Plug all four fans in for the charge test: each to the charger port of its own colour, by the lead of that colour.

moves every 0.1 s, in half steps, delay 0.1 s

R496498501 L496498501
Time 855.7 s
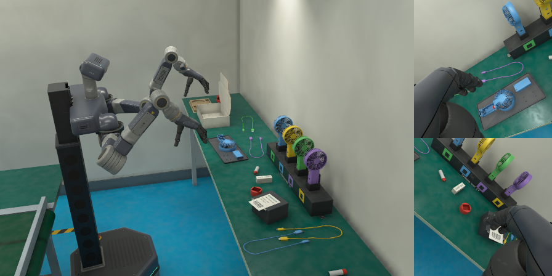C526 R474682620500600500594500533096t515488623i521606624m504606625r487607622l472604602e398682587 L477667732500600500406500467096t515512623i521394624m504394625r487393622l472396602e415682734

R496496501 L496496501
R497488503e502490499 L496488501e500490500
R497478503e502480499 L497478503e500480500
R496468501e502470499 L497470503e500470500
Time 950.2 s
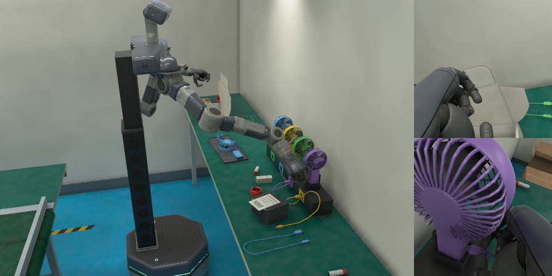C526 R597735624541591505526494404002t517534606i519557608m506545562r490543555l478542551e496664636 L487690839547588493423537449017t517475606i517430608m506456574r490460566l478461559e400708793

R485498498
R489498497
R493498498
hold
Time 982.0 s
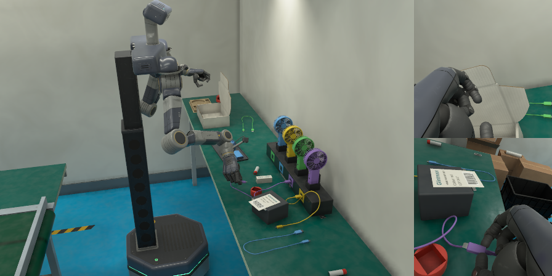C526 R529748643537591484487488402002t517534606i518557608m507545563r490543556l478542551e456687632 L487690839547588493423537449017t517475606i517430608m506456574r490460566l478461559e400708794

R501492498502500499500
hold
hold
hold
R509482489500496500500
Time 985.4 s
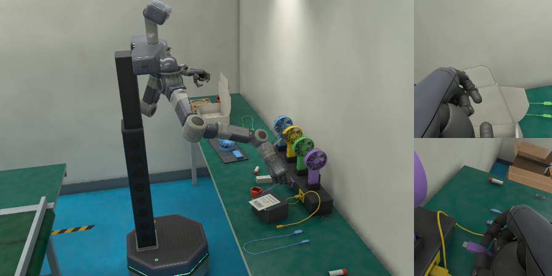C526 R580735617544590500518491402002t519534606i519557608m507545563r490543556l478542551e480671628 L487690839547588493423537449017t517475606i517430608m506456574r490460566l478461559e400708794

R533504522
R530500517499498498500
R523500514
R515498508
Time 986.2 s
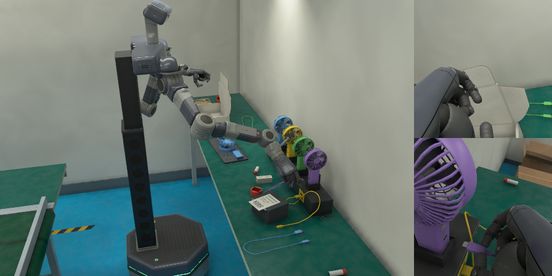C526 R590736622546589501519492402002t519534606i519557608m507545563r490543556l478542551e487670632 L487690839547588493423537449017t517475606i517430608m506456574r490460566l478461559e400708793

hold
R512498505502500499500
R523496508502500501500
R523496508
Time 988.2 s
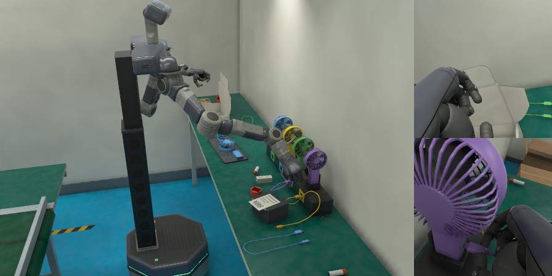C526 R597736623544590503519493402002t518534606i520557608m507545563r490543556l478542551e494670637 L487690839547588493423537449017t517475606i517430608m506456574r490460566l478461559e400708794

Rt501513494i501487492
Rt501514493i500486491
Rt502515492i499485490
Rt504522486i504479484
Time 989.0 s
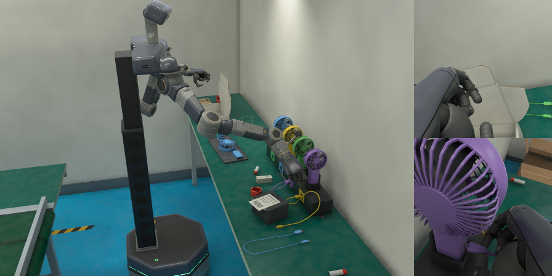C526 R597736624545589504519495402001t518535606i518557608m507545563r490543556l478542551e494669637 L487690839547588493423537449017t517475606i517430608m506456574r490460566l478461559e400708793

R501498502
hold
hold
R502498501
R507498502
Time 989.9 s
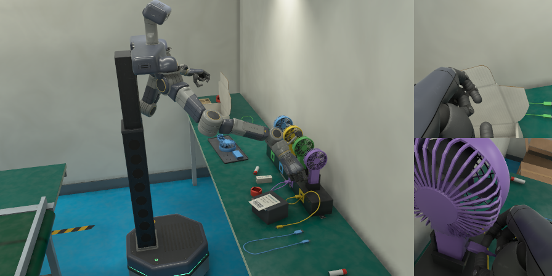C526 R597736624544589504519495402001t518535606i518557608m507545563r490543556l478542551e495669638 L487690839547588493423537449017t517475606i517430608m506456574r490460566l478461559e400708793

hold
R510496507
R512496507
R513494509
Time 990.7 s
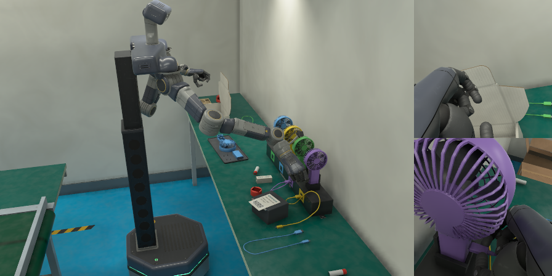C526 R599736624544590504519495402001t517535606i518557608m507545563r490543556l478542551e496668639 L487690839547588493423537449017t517475606i517430608m506456574r490460566l478461559e400708793

R509496510
R512496511
hold
R512494513
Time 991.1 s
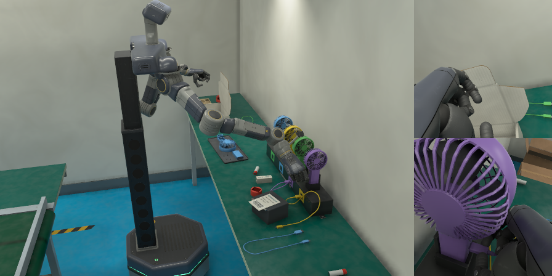C526 R599736624544590504519495402001t517535606i518557608m507545563r490543556l478542551e497669639 L487690839547588493423537449017t517475606i517430608m506456574r490460566l478461559e400708793

hold
hold
R512494513
R515494515
hold
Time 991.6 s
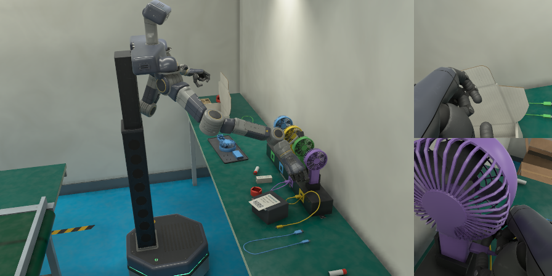C526 R599736624544590504519495402001t517535606i518557608m507545563r490543556l478542551e497668640 L487690839547588493423537449017t517475606i517430608m506456574r490460566l478461559e400708793

R515496516
hold
hold
hold
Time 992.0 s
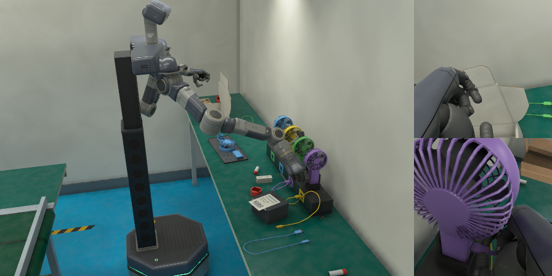C526 R599736624544590504518495402001t516535606i518557608m507545563r490543556l478542551e498669640 L487690839547588493423537449017t517475606i517430608m506456574r490460566l478461559e400708793

R515492516
hold
R518492518
hold
R518492518
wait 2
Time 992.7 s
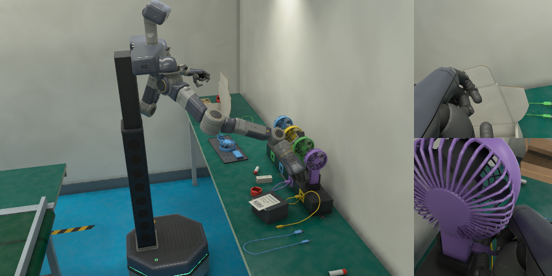C526 R599736624544590503518495402001t516536606i518557608m507545563r490543556l478542551e498669640 L486690839547588493423537449017t517475606i517430608m506456574r490460566l478461559e400708793

R518492520
R520492519
R521492521
hold
R520492519
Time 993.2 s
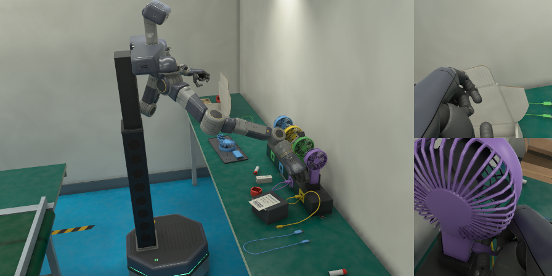C526 R600736625544590503518495402000t515536605i518558608m507545563r490543556l478542551e498669641 L486689839547588493423537449017t517475606i517430608m506456574r490460566l478461559e400708793

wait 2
R509496510500498500500t504518489i504481487
R499498502500500500500t501506497i501493497
R498500501t500499500i500501500
R499498502t500498500i500502500
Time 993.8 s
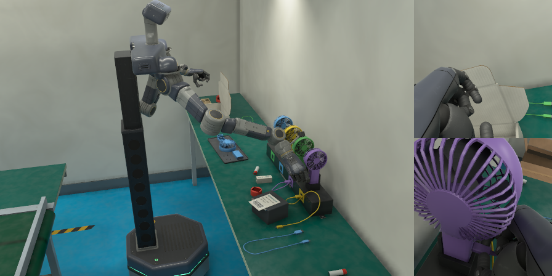C526 R600736625544590503518495402000t515536605i518558609m507545563r490543556l478542551e498669641 L487690839547588493423537448017t517475606i517430608m506456574r490460566l478461559e400708793

R492492502t500496500i499503500
R483484499t500495501i499503499
R472476496t501493502i499507499m500499505r500500503l500498504
R467470495t502496501m500499506r500499504l500499503e473488470
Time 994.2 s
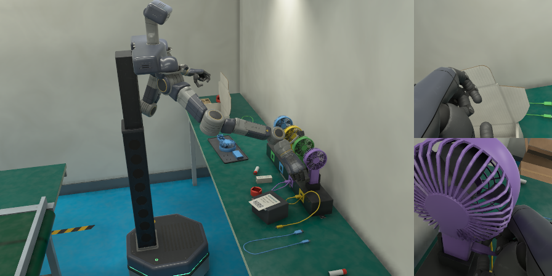C526 R598734625544590504518495402007t515531606i518562608m507545563r490543556l478542551e494669637 L487690839547588493423537448017t517475606i517430608m506456574r490460566l478461559e400708793

R467470493i500504499m500500506r500498507l501498506e473486470
R469476494m500500506r500499504
R480486497i500499500m500500505r500501503l500500503
Rt501500500m500499504r500500502l500500502
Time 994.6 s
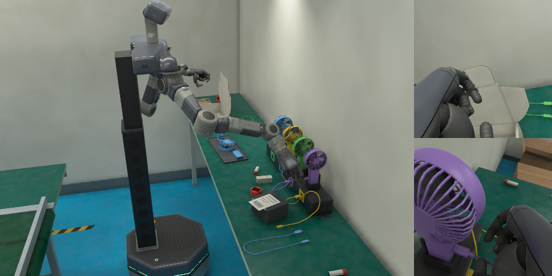C526 R591729623544590503518495402013t516528606i518567607m507544571r490541563l479539557e489667632 L487690839547588493423537449017t517475606i517430608m506456574r490460566l478461559e400708793

Rl500500502
hold
Rr500499501
Rr500499501
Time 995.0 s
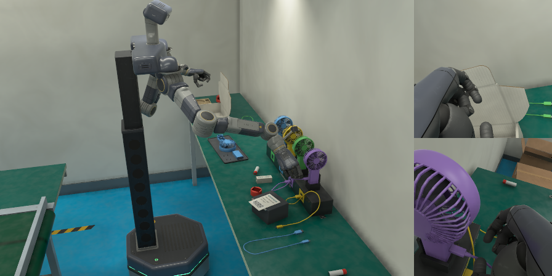C526 R591729623544590503518495402012t517528606i517566608m507543574r490541565l478539559e489667632 L487690839547588493423537449017t517475606i517430608m506456574r490460566l478461559e400708793

Rr500499502
hold
hold
hold
hold
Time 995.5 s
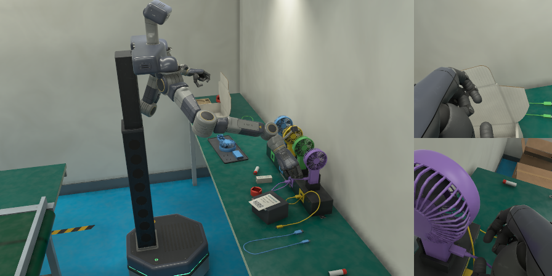C526 R591729623544590503518495402012t517528606i517566608m507543574r490540566l478539559e489667632 L487690839547588493423537449017t517475606i517430608m506456574r490460566l478461559e400708793

hold
R479492498t500497500i500502500
R457488494
R432488486e440500465
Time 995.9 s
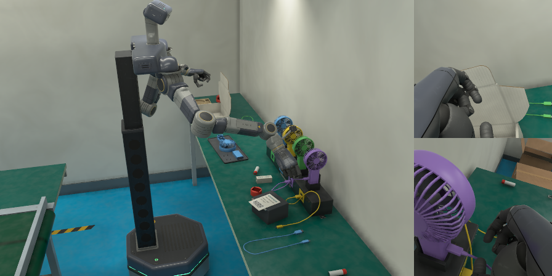C526 R588728622544590503518495402014t517527606i517567608m507543574r490540566l478539559e487667631 L487690839546588493423537449017t517475606i517430608m506456574r490460566l478461559e400708793

R416492482e425500463
R409494480e418502467
R410496484e418504474
R421498485e426502480
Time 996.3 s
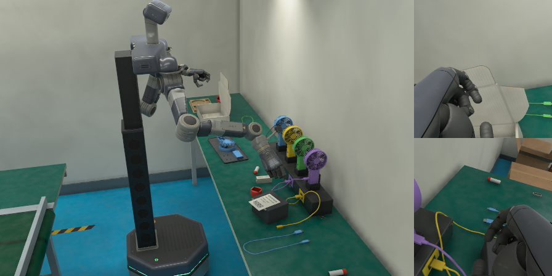C526 R571727618544590503518495402016t517525606i517568608m507543574r490540566l478539559e471667623 L487690839547588493423537449017t517475606i517430608m506456574r490460566l478461559e400707793

R434498488e438500486
R450498491
R463498494
R480498497
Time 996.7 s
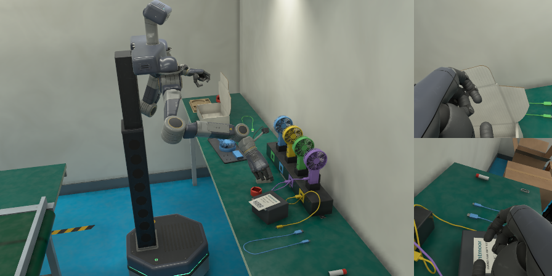C526 R557726616544590503518495402016t517525606i517568608m507543574r490540566l478539559e455668620 L487690839547588493423537449017t517475606i517430608m506456574r490460566l478461559e401708794

hold
hold
B500501500
B501508500
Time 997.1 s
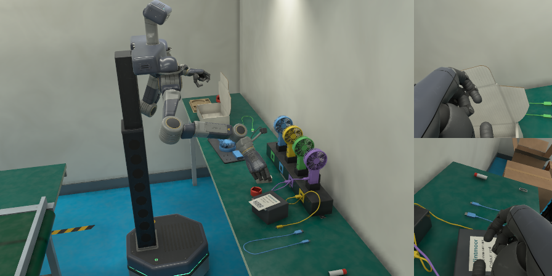C526 R556727616544590503518495402016t517525606i517568608m507543574r490540566l478539559e455668620 L487690839547588493423537449017t517475606i517430608m506456574r490460566l478461559e400708794

B504520500
B506535500
B508547500
B509555500
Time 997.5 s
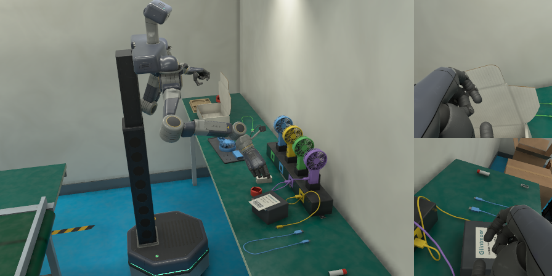C526 R556727625544590504518496402016t517525606i517568608m507543574r490540566l478539559e454668628 L486689849547588494423537449017t517475606i517430608m506456574r490460566l478461559e400708802

B510557499
B510556499
B509550500
B507541500
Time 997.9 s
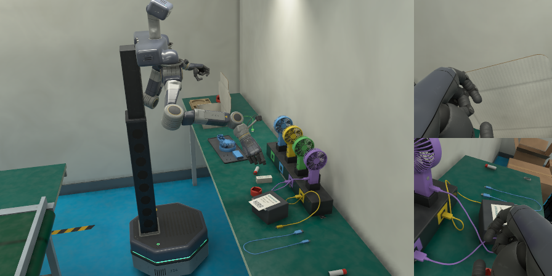C526 R555726652544590503518495402016t517525606i517568608m507543574r490540566l478539559e453668653 L486690876547588493423537449017t517475606i517430608m506456574r490460566l478461559e399708827

B505529500
B503515500
hold
hold
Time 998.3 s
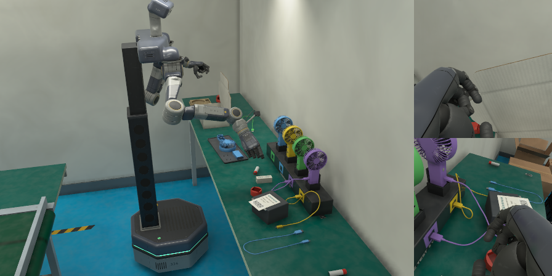C526 R554726664544590503518494402016t517525606i517568608m507543574r490540566l478539559e453668667 L485690888547588493423537448017t517475606i517430608m506456574r490460566l478461559e399708841

hold
hold
hold
hold
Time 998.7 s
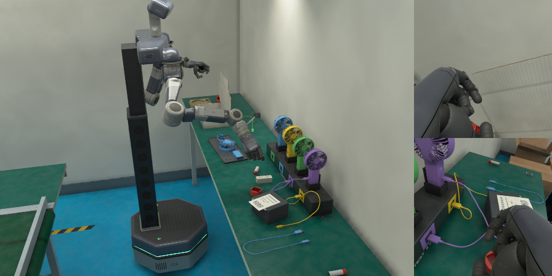C526 R555727661544590504518495402016t517525606i517568608m507543574r490540566l478539559e453668666 L486690885547588493422537449017t517475606i517430608m506456574r490460566l478461559e399708840

hold
hold
hold
R499496502
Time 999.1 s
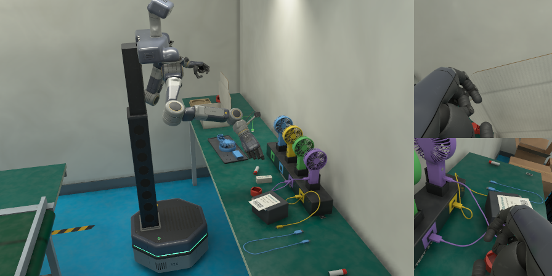C526 R555727662544590503518495402016t517525606i517568608m507543574r490540566l478539559e453668666 L486690886547588493423537449017t517475606i517430608m506456574r490460566l478461559e399708840

R498486523500494500500
R500478550500486500500
R500482581500478500500e506494498
R502490603500472500500e515498500
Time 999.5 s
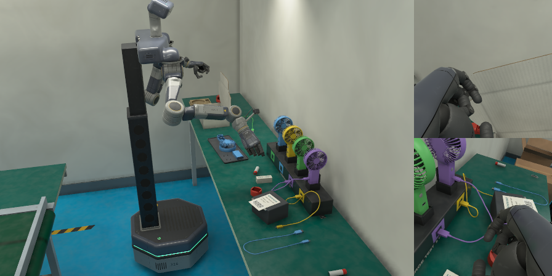C526 R555723673543590508527495404016t517525606i517568608m507543574r490540566l478539559e453667666 L486690886547588493423537449017t517475606i517430608m506456574r490460566l478461559e399708840

R503500613501470502500e522506504
R503504613502470501500e527510509
R503508613502470501500e530512510
R503510613500468500500e537512512
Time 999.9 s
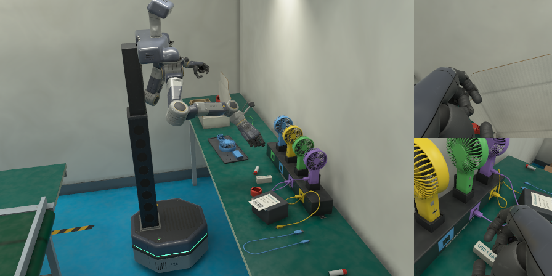C526 R556724694540590517546496411016t517525606i517568608m507543574r490540566l478539559e457668667 L486690886547588493423537449017t517475606i517430608m506456574r490460566l478461559e399708840

R503512613500468500500e542514515
R503512613501470502500e547514520
R503514613501470502500e550514523
R503514613502470501500e551516527
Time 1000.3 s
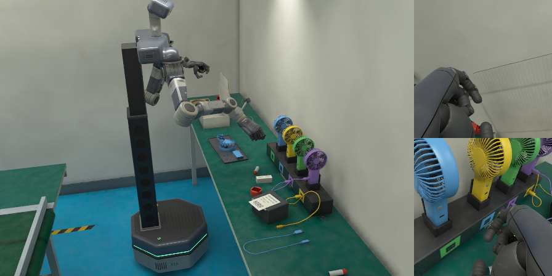C526 R557727720534591525565497424016t517525606i517568608m507543574r490540566l478539559e467671670 L486690886547588493423537449017t517475606i517430608m506456574r490460566l478461559e399708840

R503514612502470499500e554516530
R503516612500470500500e556516536
R505518611501470502500e558514542
R505518613501468502500e557514546
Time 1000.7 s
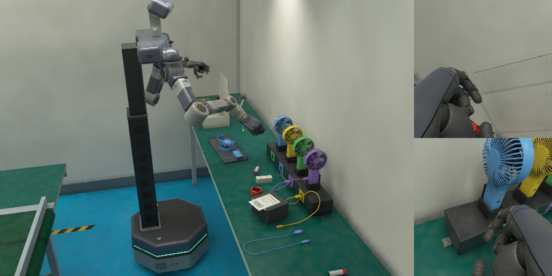C526 R558731745527591532581497441016t517525606i517568608m507543574r490540566l478539559e479674677 L486690886547588493423537449017t517475606i517430608m506456574r490460566l478461559e399708840

R503520613500468500500e558512550
R503520612500470500500e557510554
R505522611500472500500e554508559
R505524611501470502500e552506564
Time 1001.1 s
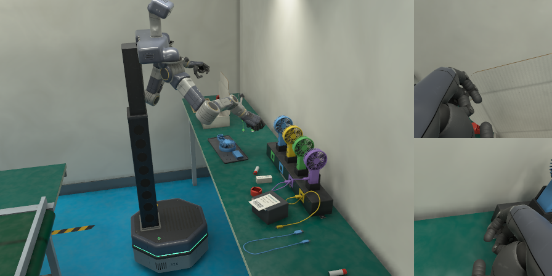C526 R559736770517591538592498462016t517525606i517568608m507543574r490540566l478539559e492677689 L486690886547588493423537449017t517475606i517430608m506456574r490460566l478461559e399708840

R505524611501470502500e548504567
R504526609500470500500e547502572
R504528609500470500500e543500577
R505530607500472500500e538498581
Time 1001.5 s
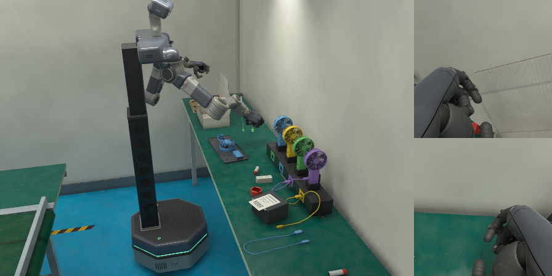C526 R560742795507591540599500484016t517525606i517568608m507543574r490540566l478539559e503678704 L486690886547588493422537449017t517475606i517430608m506456574r490460566l478461559e399708840

R503530593502476499500e530496577
R503530576502480499500
R502530551500486500500
R500528529500492500500
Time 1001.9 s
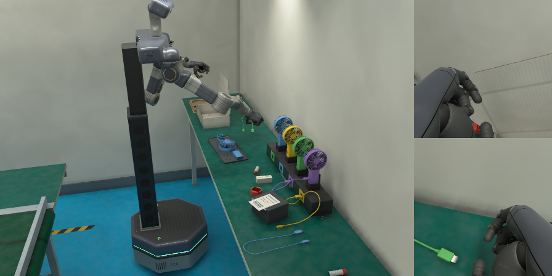C526 R561749814499591541600500501016t517525606i517568608m507543574r490540566l478539559e510677721 L486690886547588493423537449017t517475606i517430608m506456574r490460566l478461559e399708840

R501514510
R501502502
R499498498
hold
hold
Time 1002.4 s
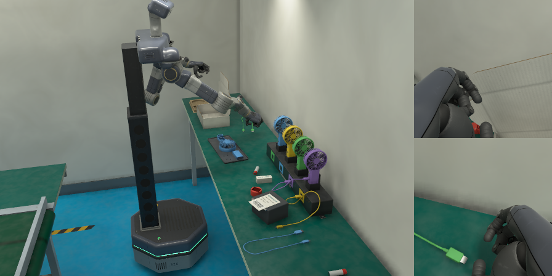C526 R561752817498591541600500504016t517525606i517568608m507543574r490540566l478539559e510679725 L485690886547588493423537449017t517475606i517430608m506456574r490460566l478461559e399708840

hold
hold
R499500496
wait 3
R498506509t500501500i500499500
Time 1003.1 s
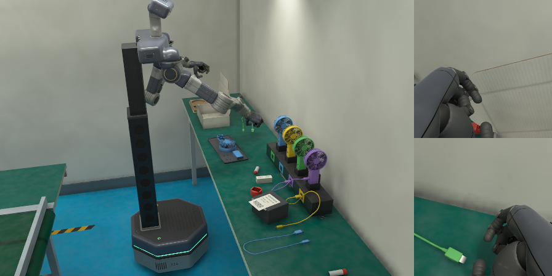C526 R561752816498591541600500503016t517525606i517568608m507543574r490540566l478539559e510679725 L485690886547588493423537449017t517475606i517430608m506456574r490460566l478461559e399708840

R497514520
R496524530
R496530537e499508548
R496536537e496508551
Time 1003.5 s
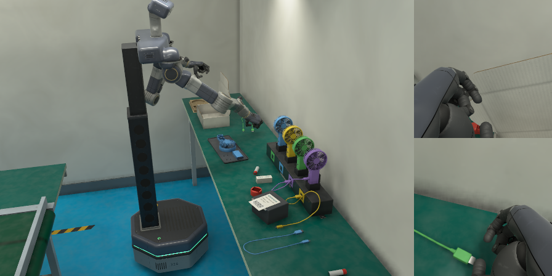C526 R561757822498591541600500504014t517526606i517567608m507543574r490540566l478539559e509680730 L485690886547588493423537449017t517475606i517430608m506456574r490460566l478461559e399708840

R499536532e491510550
R498532521
R497526511
R499522502
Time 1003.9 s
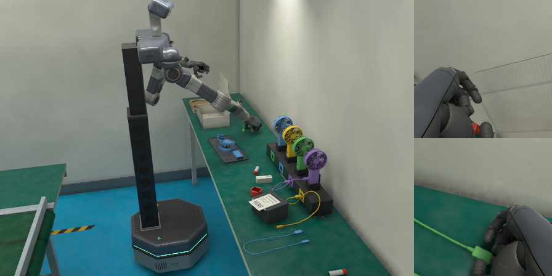C526 R561764828498591541600500503014t517526606i517567608m507543574r490540566l478539559e508682740 L486690886547588493423537449017t517475606i517430608m506456574r490460566l478461559e399708840

R499516498
R498512499
R498510499
hold
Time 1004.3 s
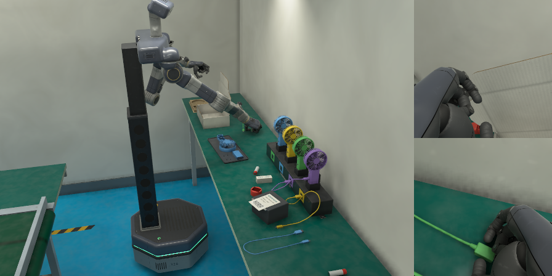C526 R561767828499591541600500504014t517526606i517567607m507543574r490540566l478539559e507684743 L485690886547588493423537449017t517475606i517430608m506456574r490460566l478461559e399708840

Rt500504501i500496501
hold
Ri500495500
Rt500503500i501495500
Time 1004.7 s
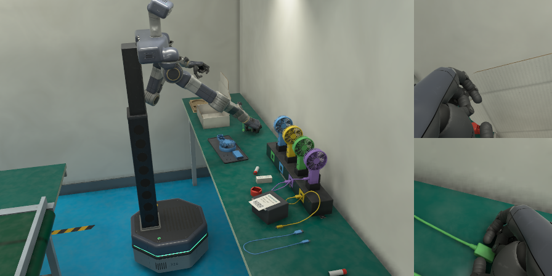C526 R561767828499591541600500504011t518528606i518565608m507543574r490540566l478539559e507684743 L485690886547588493423537449017t517475606i517430608m506456574r490460566l478461559e399708840

Rt499503500i500495500
Ri500496500
Rt499503501i500496501
Rt499500500i500500501
